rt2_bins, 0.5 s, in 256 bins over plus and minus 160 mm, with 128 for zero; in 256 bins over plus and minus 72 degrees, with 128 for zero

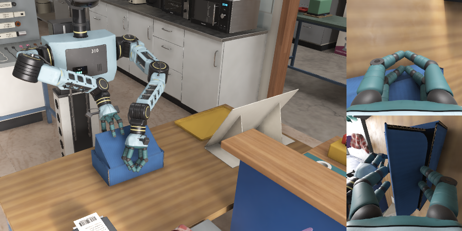R 465 -31 133, 68 0 -74, -74 -1 -67, 64, tips 19 -40 131, 19 40 131, -19 40 131, -19 -40 131. L 633 -31 73, 35 -31 -88, -12 -95 28, 0, tips 18 7 130, 19 -6 130, -19 -5 131, -19 8 130. Base. Camera 1657 -553 890, -74 50 -45, 55 84 3

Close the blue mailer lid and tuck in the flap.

0 137 128 114 128 149 128 117 128 128 128 128 127 129 128 128 128 128 128 128 128 128 128 128 128 128 255 128 128 128 128 128 128 128 128 128 128 128 128 128 128 128
